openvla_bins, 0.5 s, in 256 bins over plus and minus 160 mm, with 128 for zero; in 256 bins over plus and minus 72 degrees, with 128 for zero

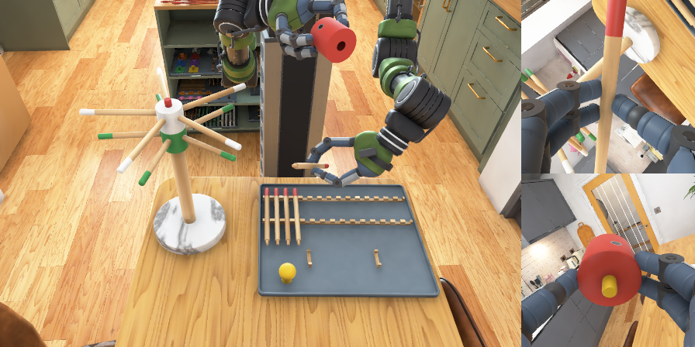R 99 -216 619, 39 59 -70, -84 54 -1, 42, tips 0 -30 145, 12 29 146, -12 29 146. L 117 -16 838, -86 19 47, 18 98 -8, 5, tips 0 10 144, 12 -12 146, -12 -12 146. Base. Camera 1762, 0 -72 -69

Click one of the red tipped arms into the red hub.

128 128 128 128 128 128 56 128 128 128 128 128 128 128 128 128 131 82 50 72 107 159 0 128 128 128 128 128 128 128 128 128 128 128 128
